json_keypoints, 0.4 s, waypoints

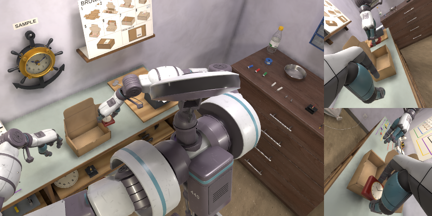R 602 -28 124, 30 -3 -95, 9 100 0, 35, tips 21 20 153, 21 95 155, 8 56 79. L 578 274 124, 4 -17 -98, -21 96 -18, 16, tips 22 -33 153, 23 -83 154, 8 -55 93. Base. Camera -292 508 1367, 47 -49 -74, -63 -77 11
{"right": {"points": [565.8, -23.9, 238.5, 599.2, -54.7, 124.2, 604.2, -0.3, 124.0], "thumb": [21.3, 20.2, 153.3], "index": [21.3, 94.6, 154.7], "middle": [8.5, 55.9, 79.1]}, "left": {"points": [573.0, 294.9, 242.2, 573.9, 291.6, 120.9, 581.3, 256.8, 127.3], "thumb": [21.5, -32.5, 153.1], "index": [22.8, -83.3, 154.4], "middle": [8.1, -54.8, 93.4]}, "base": [0.0, 0.0, 0.000]}

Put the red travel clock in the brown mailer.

{"right": {"points": [566.1, 68.9, 228.5, 600.7, 45.5, 114.3, 604.6, 84.5, 114.2], "thumb": [22.2, 39.5, 150.3], "index": [23.7, 75.6, 151.8], "middle": [8.5, 56.0, 79.2]}, "left": {"points": [573.1, 295.3, 242.3, 574.0, 291.9, 120.9, 581.5, 256.9, 127.4], "thumb": [21.1, -32.2, 152.8], "index": [22.5, -83.9, 154.4], "middle": [8.0, -55.1, 93.6]}, "base": [0.1, -0.1, 0.000]}
